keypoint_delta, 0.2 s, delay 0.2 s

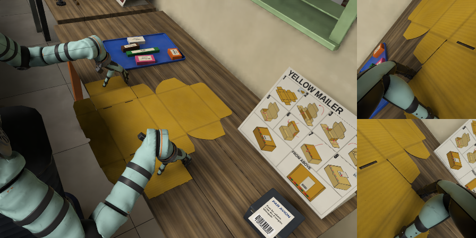R 71 759 530, -8 100 -5, 85 9 52, 81, tips 13 -11 103, 18 89 104, 4 89 105. L -182 759 948, -8 100 -5, -85 -9 -52, 81, tips 13 10 103, 18 -90 104, 3 -90 105. Base. Camera 776, 8 70 71, 99 -12 0

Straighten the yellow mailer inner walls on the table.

R484503490497498500498500497t500500500i500500500m500496501 L489503494497498499498501497t500500500i500501500m500504501 B500500500
